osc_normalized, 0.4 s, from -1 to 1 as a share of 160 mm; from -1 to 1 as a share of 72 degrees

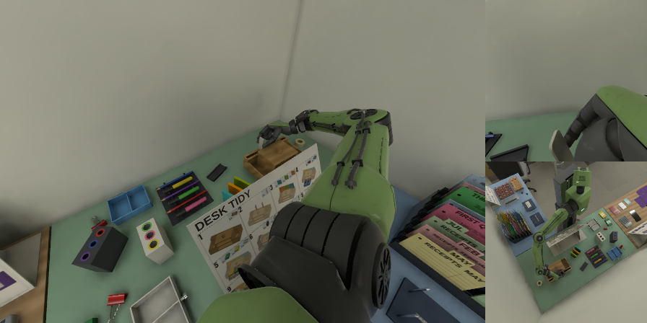R 410 -546 115, 16 80 -58, 98 -21 -1, 9, tips 14 32 125, 16 69 126, 7 44 67, -10 42 60. Base. Head -49 46. Camera 103 -61 579, 46 -52 -72, -75 -66 0

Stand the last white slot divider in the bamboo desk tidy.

[0.001, -0.003, -0.040, -0.001, 0.000, -0.002, 1.00, 0.000, 0.000, 0.000, 0.000, 0.000, 0.000, 0.000, 0.000, 0.000, 0.000, 0.000, 0.000, 0.000, 0.000, 0.000, 0.000, 0.000]
